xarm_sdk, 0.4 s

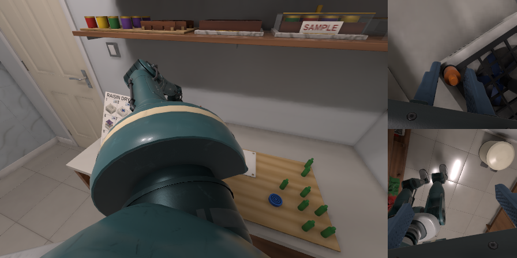R 284 -305 478, 0 0 -100, 0 -100 0, 110. L 93 844 95, -7 33 -94, 97 23 1, 32. Base. Head 77 38. Camera 49 84 589, 18 77 -62, 97 -22 0
right.set_servo_cartesian([284.3, -304.6, 477.8, -180.0, 0.0, -0.1])
right.set_gripper_position(850)
left.set_servo_cartesian([92.5, 843.5, 94.8, 179.4, -19.9, 103.6])
left.set_gripper_position(247)
base.move(0.0, 0.0, 0.0)
head.move(77.1, 38.0)

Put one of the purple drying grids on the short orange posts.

right.set_servo_cartesian([284.3, -304.5, 477.8, -180.0, 0.0, -0.1])
left.set_servo_cartesian([94.1, 841.4, 141.1, 179.4, -19.7, 103.6])
base.move(-0.1, 0.1, 0.0)
head.move(77.0, 38.0)
